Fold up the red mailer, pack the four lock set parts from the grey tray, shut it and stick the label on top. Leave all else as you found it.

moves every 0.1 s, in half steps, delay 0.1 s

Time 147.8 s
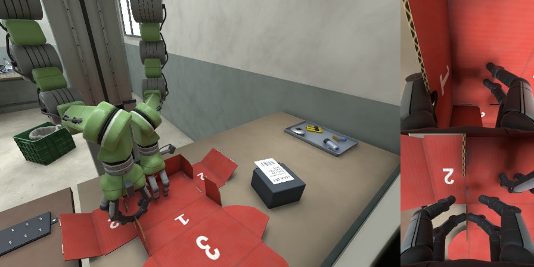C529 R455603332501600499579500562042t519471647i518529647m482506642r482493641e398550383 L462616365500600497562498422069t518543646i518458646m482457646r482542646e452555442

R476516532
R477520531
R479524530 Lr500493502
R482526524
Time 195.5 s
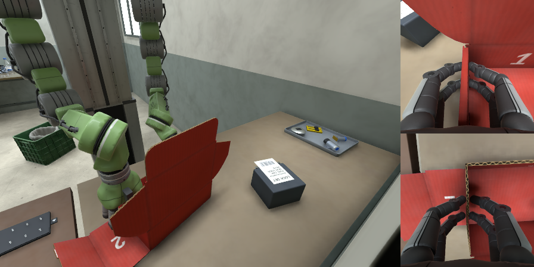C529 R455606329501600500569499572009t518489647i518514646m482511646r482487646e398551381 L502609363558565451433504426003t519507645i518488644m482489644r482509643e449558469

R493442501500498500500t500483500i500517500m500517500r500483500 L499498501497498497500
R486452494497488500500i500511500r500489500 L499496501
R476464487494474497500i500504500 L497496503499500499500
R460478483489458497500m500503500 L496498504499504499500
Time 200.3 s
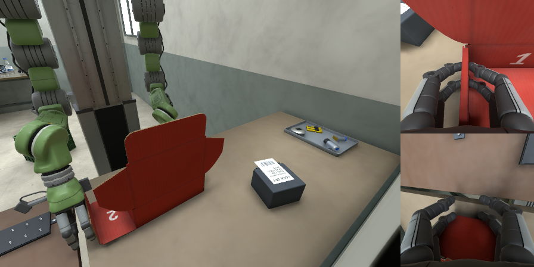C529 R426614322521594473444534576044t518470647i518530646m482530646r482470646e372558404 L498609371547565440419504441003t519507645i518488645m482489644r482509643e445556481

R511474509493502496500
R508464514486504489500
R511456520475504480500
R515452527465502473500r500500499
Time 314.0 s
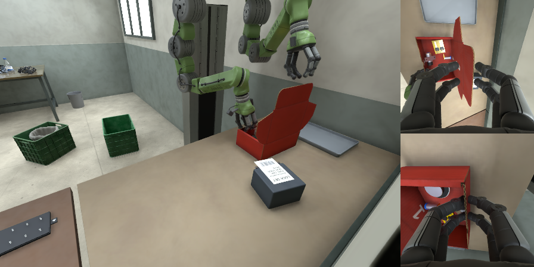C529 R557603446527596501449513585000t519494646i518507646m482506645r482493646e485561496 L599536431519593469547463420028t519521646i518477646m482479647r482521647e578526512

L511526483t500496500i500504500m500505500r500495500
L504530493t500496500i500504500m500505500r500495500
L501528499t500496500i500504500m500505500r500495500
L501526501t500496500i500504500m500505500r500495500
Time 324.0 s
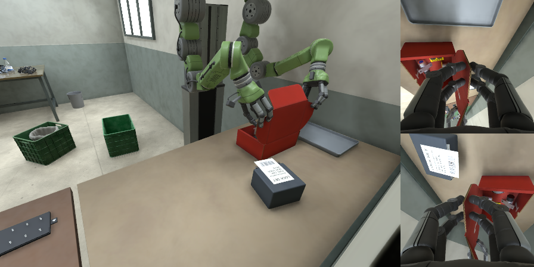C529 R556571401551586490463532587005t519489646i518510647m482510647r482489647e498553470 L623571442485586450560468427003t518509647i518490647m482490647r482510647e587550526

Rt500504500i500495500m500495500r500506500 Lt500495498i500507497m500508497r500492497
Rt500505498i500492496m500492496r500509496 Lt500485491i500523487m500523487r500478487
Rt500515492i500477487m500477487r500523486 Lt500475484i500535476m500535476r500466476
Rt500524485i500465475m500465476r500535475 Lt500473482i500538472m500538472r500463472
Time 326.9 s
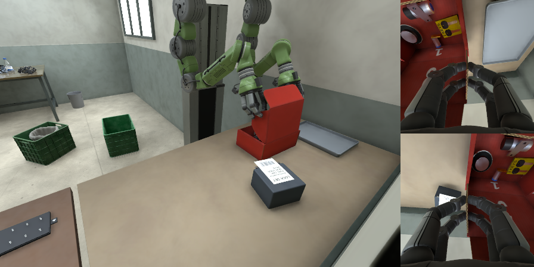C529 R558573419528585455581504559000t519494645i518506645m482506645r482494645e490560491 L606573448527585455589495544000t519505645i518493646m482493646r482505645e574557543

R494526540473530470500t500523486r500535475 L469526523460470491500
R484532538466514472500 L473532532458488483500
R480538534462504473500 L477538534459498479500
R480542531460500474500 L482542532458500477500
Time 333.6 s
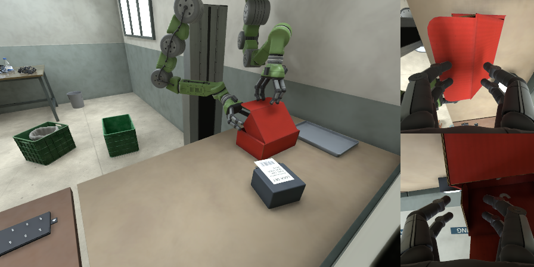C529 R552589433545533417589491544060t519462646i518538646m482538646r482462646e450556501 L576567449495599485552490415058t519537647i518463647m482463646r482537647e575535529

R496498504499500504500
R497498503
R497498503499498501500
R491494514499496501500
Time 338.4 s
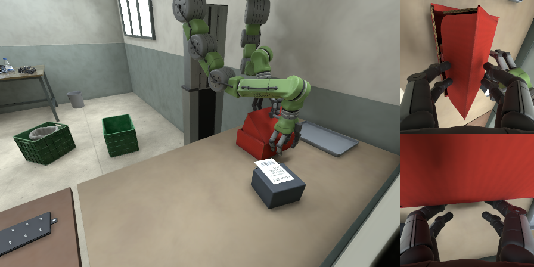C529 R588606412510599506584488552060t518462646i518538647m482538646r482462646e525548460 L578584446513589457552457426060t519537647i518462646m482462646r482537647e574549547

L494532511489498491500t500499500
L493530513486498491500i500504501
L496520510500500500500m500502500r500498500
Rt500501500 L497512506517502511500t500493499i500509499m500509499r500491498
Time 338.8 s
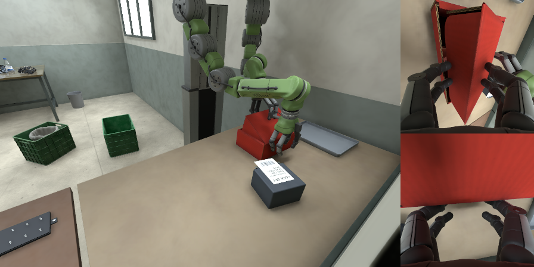C529 R588606412510599506584488552060t518462646i518538647m482538646r482462646e525548460 L576590448518586452551450430061t518539647i518463646m482462646r482537647e576551553

R499500501t500501500i500501500 L499508501528504517500t500492499r500490498
Rt500501500 L499508501532506518500t500492499i500510499m500508499
Rt500501501 L499510501534506520500i500507499r500496500
L496510501535504521500
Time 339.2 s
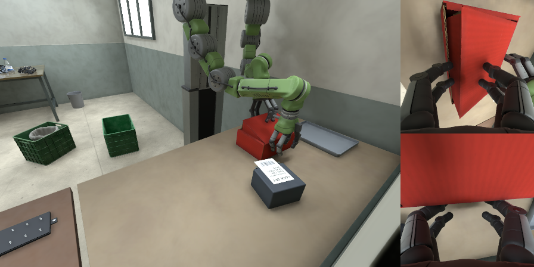C529 R588606412510599507584488552060t518462646i518538646m482538646r482462646e525548460 L576592449508594466553467422053t518536646i518467646m482467646r482531646e574550546

L496508501535504521500t500497500r500497500
L496510501534504520500t500495500i500505500m500505500r500496500
L496512501530504518500t500496500i500503500m500503500r500498500
L497514503523504514500r500499500
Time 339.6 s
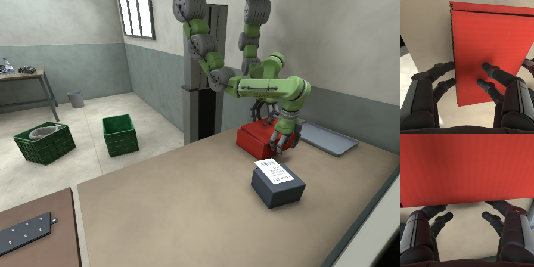C529 R588606412510599506585488552059t518463647i518538646m482538646r482462646e525548460 L575594450493599489553494416048t519534646i518470646m482471646r482527646e575547532

Rt500499499 L497510503513502510500t500501501i500494501m500494501r500508501
Lt500506501i500491501m500491501r500511501
Lt500506501
Ri500499500 Lt499506501
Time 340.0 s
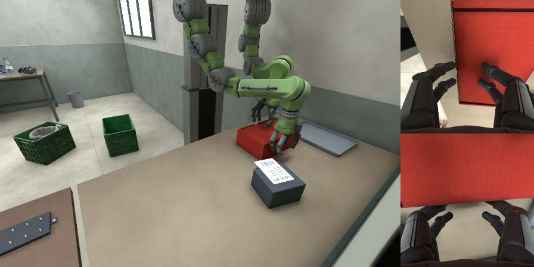C529 R588606412510599506585488552060t518462647i518538646m482538646r482462646e524548460 L575595450486599499552506415051t519534646i518466647m482466647r482534647e575545527

R497496500t500503500i500497500m500497500r500503500 L500504503t499499501i500504500m500504500r500496500
R499482490t500508500i500492500m500492500r500508500 L501492501t500492501i500510500m500510500r500489500
R497464477t500512500i500488500m500488500r500512500 L501480501t500489500i500512500m500512500r500488500
R489448469496496499500t500512500i500488500m500488500r500512500 L507472499500500500500t500487500i500512500m500512500r500488500
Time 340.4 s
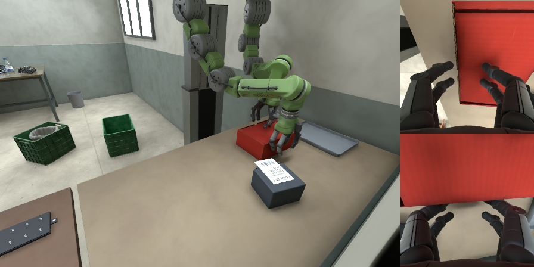C529 R588604410510599506585488552051t518467647i518534647m482534646r482466646e525547458 L575594450486599500552507415044t518530647i518470647m482470647r482530647e576545526

R473442467492490497500t500507500i500489500m500489500r500511500 L516470496501500499500t500487500i500513500m500512500r500488500
R449436469484480496500t500508498i500488497m500488498r500512497 L525478494503500497500t500488500i500513500m500512500r500488500
R428434467477472491500t500502500i500499500m500500501r500501500 L533484493503500497500t500497500i500506500m500506500r500494500
R407442466472464491500t500501500i500498500m500499500r500501500 L537490492501500496500t500493497i500510496m500511496r500490496
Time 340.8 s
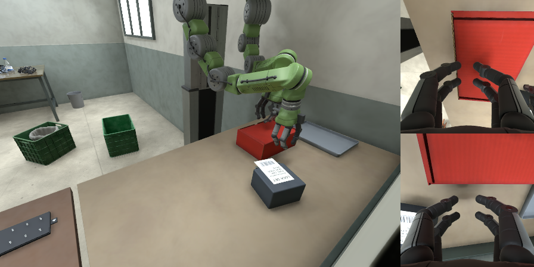C529 R583593404512599501580489559029t518477646i518522646m482522646r482479646e522547458 L578590449487599501552508415018t518516647i518483647m482482647r482518647e576542524

R390454463466460491500t500508498i500488497m500488497r500512497 L538492490503500494500t500497500i500503500m500503500r500498500
R383466461463456494500t500501501i500500501m500499501r500500501 L540492492503500494500t500497499i500505499m500504499r500496499
R388476464459456496500t500506499i500492498m500492498r500508498 L538490490501500496500t500491497i500514495m500513495r500487495
R428490479452456503500t500496502i500507502m500506502r500493502 L538492493503500497500t500499501i500500501m500500501r500500501
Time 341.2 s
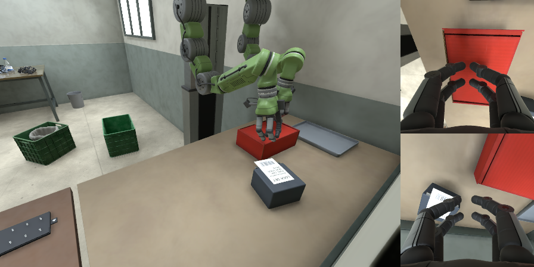C529 R562583395522596483560501580015t518483645i518514645m482515645r482486644e508554464 L587588447489599503552508415006t518511646i518489646m482489646r482512646e578540520

R470504496443458511500i500505501 L538494493504500496500t500498499i500503499m500503499r500497499
R496514504441460517500t500496501 L541494493503500494500t500496498i500505498m500505498r500495498
R503516506438462520500 L540492492501500496500t500502501i500497502m500497502r500502502
R503518506438464522500 L540492492501500496500i500495502m500496502
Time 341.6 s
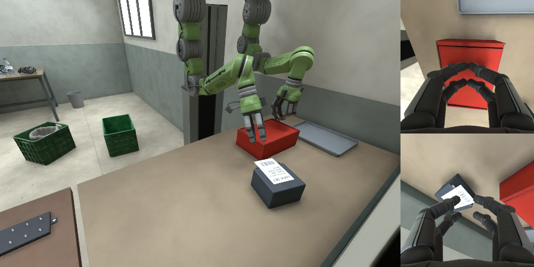C529 R552583391526586456532536588024t518480647i518520646m482520647r482480646e498560479 L595587445492600505552509415000t518508645i518494645m482493644r482507644e581537516

R501520504439468527500 L540492492503500494500
R501522504439472530500 L534494492
R503522503442476530500 L530494493503500497500
R506528503456482524500 L520496497
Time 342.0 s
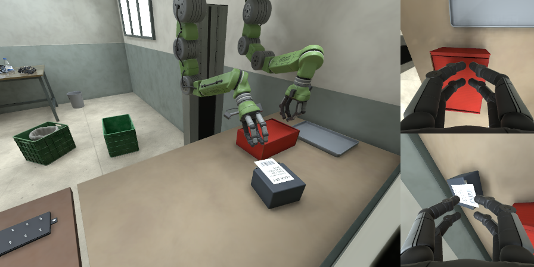C529 R553586391525565428502574567026t518479647i518521646m482520647r482479646e488563493 L603585443495600507553509415005t518511647i518490647m482490646r482510647e583535512

R510536501472488517500
R510538499486494508500
R507534499494498503500
R503522500
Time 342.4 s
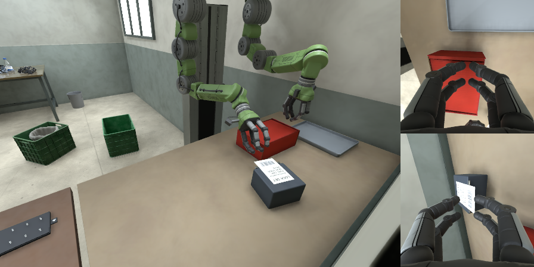C529 R555593391525550417485586548026t518479647i518521646m482520647r482479646e484563497 L606585443495600508553509415005t518511647i518489647m482489646r482510647e585534510

hold
hold
R499498501
R500500500t500502500i500498500m500498500r500502500
R506506492t500506498i500493498m500492498r500507498
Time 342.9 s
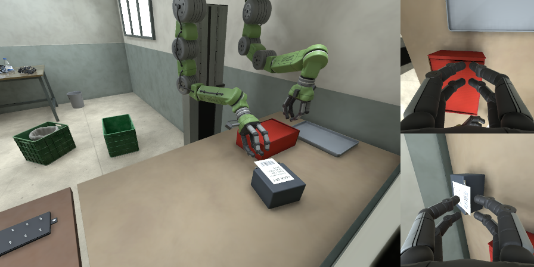C529 R555596390525550417485587548026t518479647i518521646m482520647r482479646e484564497 L606585443495600508553509415005t518511647i518489647m482489646r482510647e584534510

R511514483t500502500i500499500m500498500r500502500
R511516477t500506498i500493498m500492497r500508498 L499500501
R510516476t500498501i500502501m500503501r500498501
R506514477m500503501
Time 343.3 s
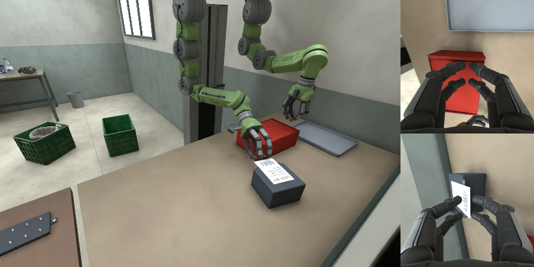C529 R557599385525550417485587548015t518485645i518516645m482514645r482485645e488564493 L606585443495600508553509415005t518511647i518489647m482489646r482510647e584534510

R504510482
R501504490
hold
hold
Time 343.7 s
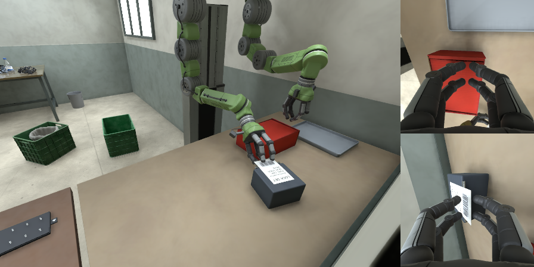C529 R558600383525550417485587548021t518481647i518519646m482518647r482481646e490564491 L606585443495600508553509415005t518511647i518489647m482489646r482510647e584534510

R500500503
hold
Rt500503500i500498500m500497500r500502500
R499498501t500505500i500496500m500495500r500504500
Rt500505500m500495500r500505500
Rt500505500i500496500m500495500r500505500
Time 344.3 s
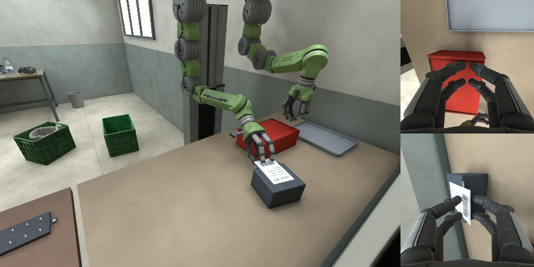C529 R558601383525550417485587548016t518485647i518516646m482515647r482484646e490564491 L606585443495600508553509415005t518511647i518489647m482489646r482510647e584534510

Rt500505500i500496500m500495500r500505500
Rt500505500i500496500m500495500r500505500
Rt500505500i500496500m500495500r500505500
Rt500505500i500496500m500495500r500505500
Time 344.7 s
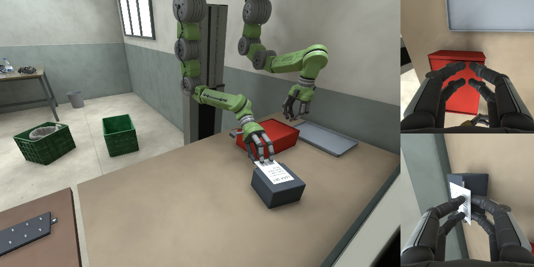C529 R558601383525550417485587548007t518490647i518513646m482511647r482489647e490564491 L606585443495600508553509415005t518511647i518489647m482489646r482510647e584534510

Rt500504500i500495500m500495500r500505500
Rt500500499i500495500r500501500
Rt500505498i500495498m500493497r500505498
Rt500514493i500484492m500482490r500517491
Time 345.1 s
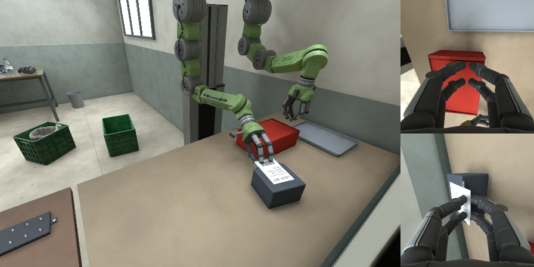C529 R558600383525550417485587548000t518493647i518509647m482508648r482492647e490564491 L606585443495600508553509415005t518511647i518489647m482489646r482510647e584534510

Rt500522489i500475485m500472483r500528483
Rt500523486i500472482m500469480r500531480
Rt500522487r500529482
hold
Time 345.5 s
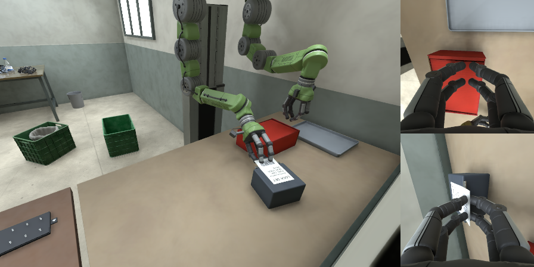C529 R558600382525550417485587547000t518495646i518507646m482506646r482495645e490564491 L606585443495600508553509415005t518511647i518489647m482489646r482510647e584534510

R499504504
hold
hold
hold
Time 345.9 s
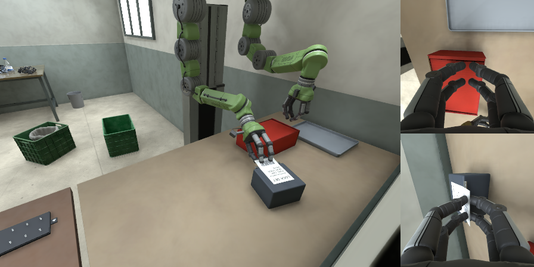C529 R558600382525549417485587547000t518495646i518507645m482506646r482495645e490564491 L606585443495600508553509415005t518511647i518489647m482489646r482510647e584534510

R499502504
R499490507
R497476508
R496466513
R496456516
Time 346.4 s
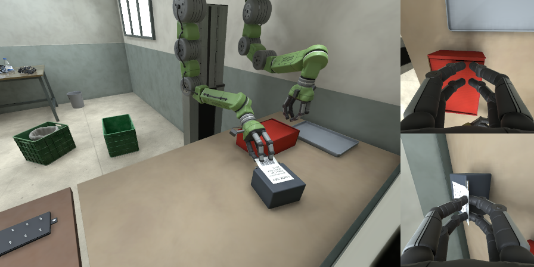C529 R558598383525550417485587548000t518496646i518506645m482505646r482495645e490564492 L606585442495600508553509415005t518511647i518489647m482489646r482510647e584534510

R496448521
R493440527
R493436533
R496438541
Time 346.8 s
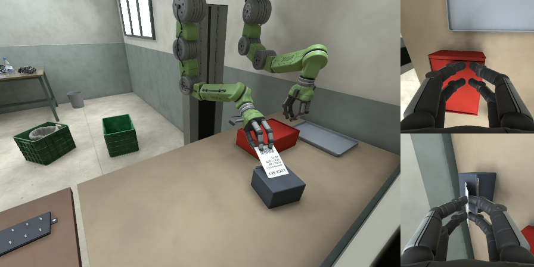C529 R557587387525550417485587548000t518496646i518506645m482505646r482495645e487563494 L606585443495600508553509415005t518511647i518489647m482489646r482510647e584534510

R508448559500496500500
R520460579500490500500
R535474601500486500500
R546486615500484500500
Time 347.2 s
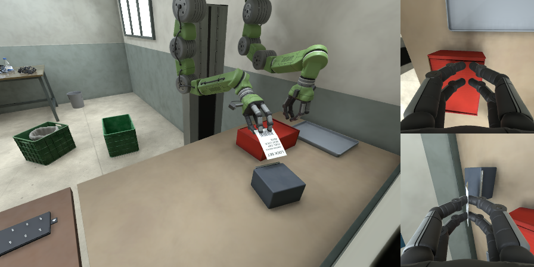C529 R559576401529550419483586547000t518496646i518506645m482505646r482495645e480562498 L606585443495600508553509415005t518511647i518489647m482489646r482510647e584534510

R551492622500482500500
R551494622500480500500
R551494616500482500500
R546496606500484500500
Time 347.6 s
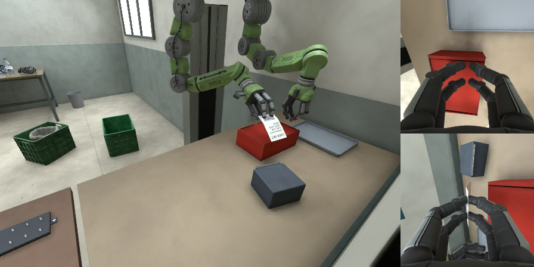C529 R568574423538550422478586545000t518496646i518506645m482505646r482495645e475561498 L606585443495600508553509415005t518511647i518489647m482489646r482510647e584534510

R537496582501486499500
R524498555501490499500
R511498528
R503500511
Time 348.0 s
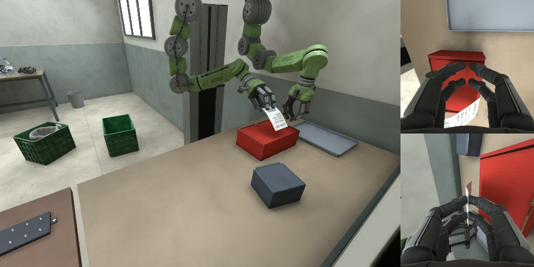C529 R576573441545550426474586543000t518496646i518506645m482505646r482495645e474561494 L606585443495600508553509415005t518511647i518489647m482489646r482510647e584534510

Rt500520488r500527483
hold
R499502501
R499516504497498500500
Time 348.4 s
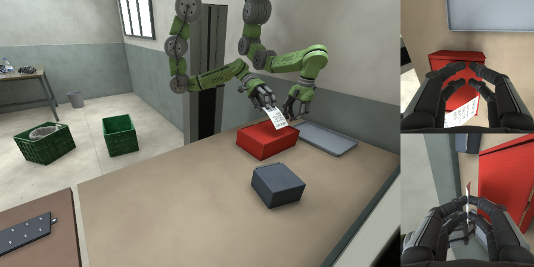C529 R576573442545550426474586543000t518496646i518506645m482505646r482495645e474561494 L606585443495600508553509415005t518511647i518489647m482489646r482510647e584534510

R497534506496498499500 L497498500499500499500
R496544507496498496500 L483500491497500497500
R493546507 L466504480494500497500
R493540510 L455506474493500496500
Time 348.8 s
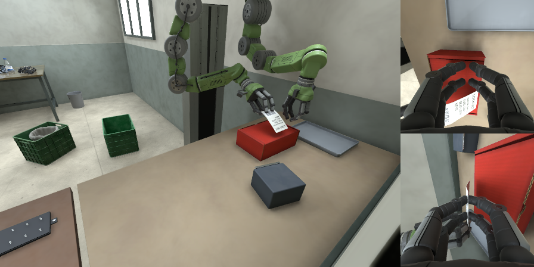C529 R576579443546548426474588541000t518496646i518506645m482505646r482495645e471561494 L605585442496600507553508415005t518511647i518489647m482489646r482510647e584535510

R493534510503500503500 L452506472493500496500
R493526513506500506500 L452506472493500496500
R493522513510500507500 L452506472492498497500
R494516511511500506500 L452506472490498496500
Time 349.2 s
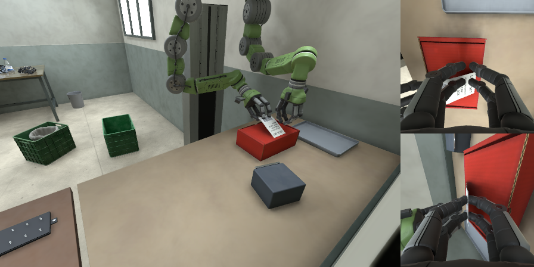C529 R575587445546551427473586543000t518496646i518506645m482505646r482495645e469561494 L594587435500600502553502415005t518511647i518489647m482489646r482510647e580538508

R494512508511500506500 L453508473493500496500
R496506507508500506500 L465518479494500497500
L479528487496500499500
L490532496
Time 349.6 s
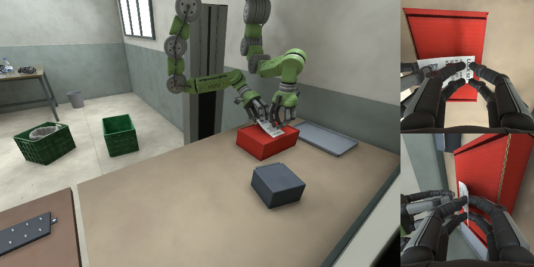C529 R574590446544557430470582549000t518496646i518506645m482505646r482495645e470561494 L586589429502600498553497415005t518511647i518489647m482489646r482510647e577540506

L497530500
L500526503
L500520503
L499520504
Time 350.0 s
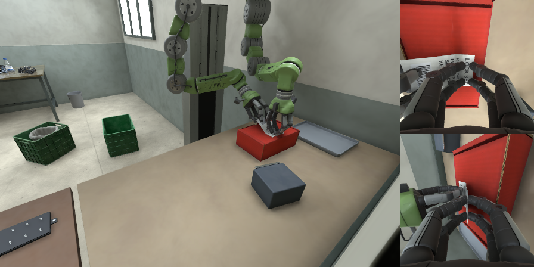C529 R574590446543558431469582549000t518496646i518506645m482505646r482495645e470561494 L585596428502600497553496416005t518511647i518489646m482489646r482510647e577542507

L499526504r500501500
hold
Lm500500501
Lr500502501
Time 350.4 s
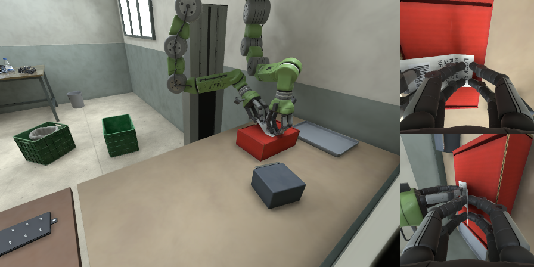C529 R574590446543558430469582549000t518496646i518506645m482505646r482495645e471561494 L585596428503600496554495416005t518511646i518489646m482490646r482510646e577543507

Li500500502
Rt500503497i500494497m500490495r500506497 Lm500499502
Rt500493498i500505500m500505500r500495500
Rt500493498r500495500 Lr500502501
Rt500492497i500506499m500506499r500494499 Lt500499500i500499502
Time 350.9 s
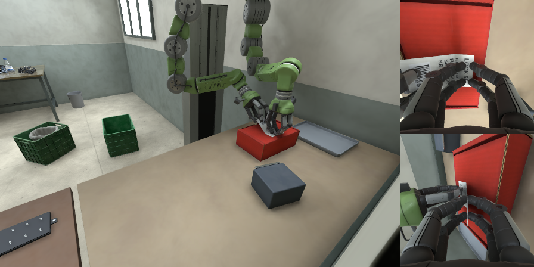C529 R574590446543558430469582549000t518493645i518507645m482506646r482493646e470561494 L585596428503600496553495416005t518511647i518490646m482490646r482510646e577543507

Rt500489501i500506499m500506499r500493500 L500526503m500498502
Rt500493502i500507500m500506499r500492501 Lr500502502
Rt500497503i500509502m500506499r500491502
Ri500510502m500506499 Li500498503
